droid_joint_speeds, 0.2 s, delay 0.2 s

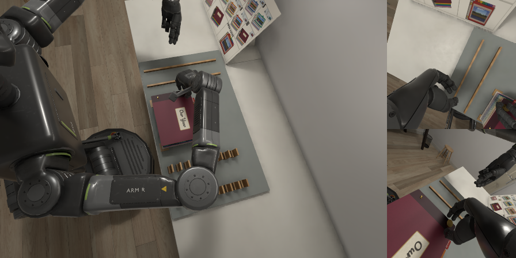R joints 101 27 -97 90 115 -53 -38, 488 3 883, 0 0 -100, -3 100 0, 28, tips 15 25 124, 24 68 125, 6 68 126, -10 40 66, -21 39 59. L joints 95 42 -74 80 97 -103 91, 519 200 947, -44 -59 -67, -42 -53 74, 15, tips 15 -32 125, 24 -62 126, 6 -62 126, -10 -41 66, -21 -40 59. Torso joints 216. Base. Camera 292 -346 1592, 22 25 -94, 90 -42 9

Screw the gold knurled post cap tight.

[-0.04, -0.74, 0.09, -1.11, 0.15, -1.46, -1.97, 0.71, 0.000, 0.000, 0.000, 0.000, 0.000, 0.000, 0.000, 0.000, 0.000, 0.000, 0.000, 0.000, 0.000, 0.000, 0.000, 0.00, 0.00, 0.00, 0.01, 0.00, 0.00, 0.01, 0.85, 0.000, 0.000, 0.000, 0.000, 0.000, 0.000, 0.000, 0.000, 0.000, 0.000, 0.000, 0.000, 0.000, 0.000, 0.000, 0.001, 0.000, 0.000, 0.00]
